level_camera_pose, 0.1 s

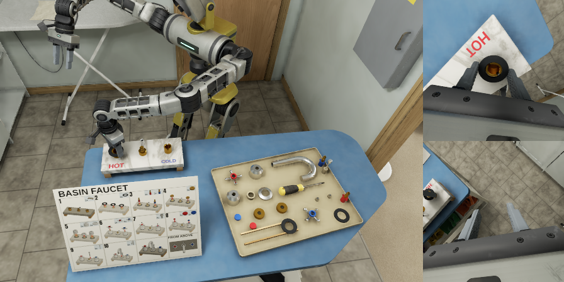R -556 744 1004, -20 88 -43, -90 0 43, 52. L -332 941 736, 1 100 0, -70 1 72, 57. Base. Camera 1040, 4 76 64, 100 -5 0
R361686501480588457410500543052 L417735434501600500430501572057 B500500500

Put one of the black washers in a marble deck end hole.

L417739434501600500430501571047
